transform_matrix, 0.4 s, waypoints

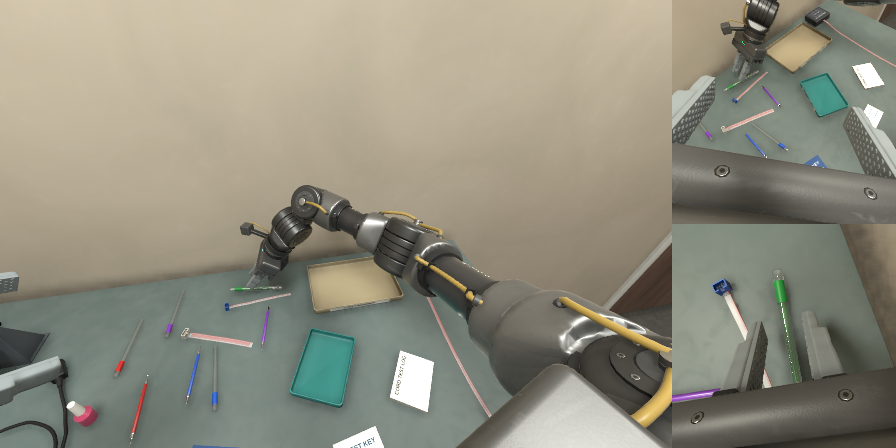R 693 -120 46, 26 51 -82, 89 -46 0, 31. L 412 133 399, 36 -80 -48, -93 -30 -20, 110. Camera 125 -43 643, 68 -40 -62, -51 -86 0
right matrix: 0.373 0.890 0.261 0.693 0.730 -0.455 0.510 -0.120 0.573 0.000 -0.820 0.046; gripper: 0.031
left matrix: -0.014 -0.932 0.361 0.412 -0.522 -0.302 -0.798 0.133 0.853 -0.200 -0.483 0.399; gripper: 0.110

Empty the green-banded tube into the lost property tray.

right matrix: 0.374 0.890 0.262 0.693 0.729 -0.457 0.509 -0.121 0.573 0.000 -0.820 0.016
left matrix: -0.014 -0.932 0.361 0.412 -0.523 -0.301 -0.798 0.133 0.852 -0.200 -0.483 0.399
